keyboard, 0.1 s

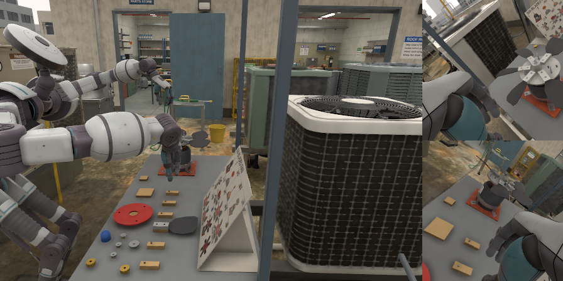R -149 469 995, 1 100 1, 13 -1 99, 32, tips 22 32 153, 33 84 155, 9 84 154. L -291 307 1686, 1 100 0, -93 1 36, 27, tips 21 -35 153, 34 -81 155, 9 -82 155. Base. Camera 637, 1 31 95, 100 -2 0

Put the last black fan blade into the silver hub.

R> a2 f13 s25 q1 L> x1
